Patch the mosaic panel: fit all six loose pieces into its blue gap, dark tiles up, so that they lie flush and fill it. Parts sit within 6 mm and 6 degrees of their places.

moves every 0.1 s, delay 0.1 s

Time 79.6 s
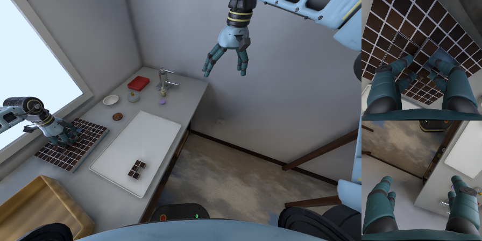C551 R536557351500600500400500495112t519434631i519566631m481566631r481434631e579516289 L362630324500600501470499595026t519518630i519477631m481484630r481521630e372555249

L501499499
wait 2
Lt500497499i500509497m500502499r500494498
Lt500501500i500501500m500501500r500501500
Lt500502500i500498500m500498500r500502500
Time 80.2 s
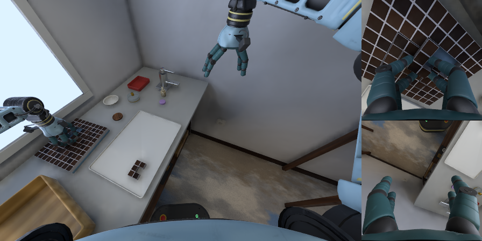C551 R536557351500600500400500495112t519434631i519566631m481566631r481434631e579516289 L362630324500600501471499596026t519519630i519476631m481484630r481521631e372555249

Lt500504500i500496500m500495500r500504500
Lt500508501i500493500m500488501r500507500
Li500492500m500487501r500507500
Lt500506501i500495500m500491501r500504500
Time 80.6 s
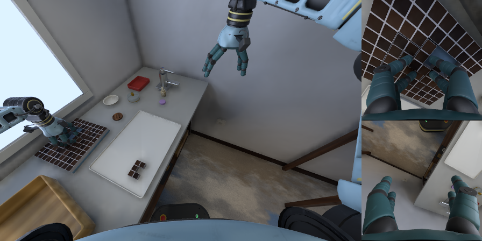C551 R536557351500600500400500495112t519434631i519566631m481566631r481434631e579516289 L362630324500600501471499596037t519525631i519472631m481477630r481527631e372555249

Li500498500
L501495499i500501500
L501488499i500502500
L501483499
